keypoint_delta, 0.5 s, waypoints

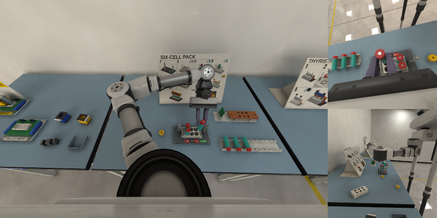R 174 457 261, -1 71 -70, -100 0 2, 20. Base. Head 0 53. Camera 1410, 0 80 60, 100 0 0

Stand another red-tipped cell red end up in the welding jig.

R498553500482500501522501500 B500500500 E500499
